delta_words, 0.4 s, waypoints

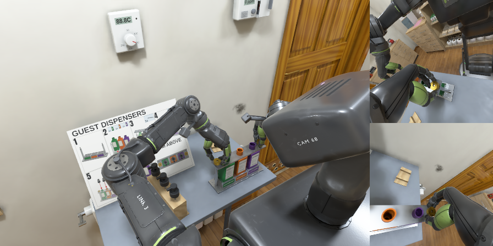R 268 586 686, 0 100 -1, 3 1 100, 20, tips 16 29 123, 23 62 124, 7 66 124, -10 42 56, -22 42 51. L 89 580 591, 0 100 1, -96 0 29, 17, tips 13 -32 123, 25 -70 126, 5 -59 124, -10 -43 56, -22 -42 51. Base. Camera 1625, -2 58 82, 100 4 0

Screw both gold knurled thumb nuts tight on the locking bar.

R right 1 near 3 ccw 21 tipleft 1 open 5t499497500i500502500m500502500r500500500l501499501 L right 1 up 5 near 8 tipnear 1 ccw 40 open 15t501508502i499500500m502484501r500502507l500502505 B500500500
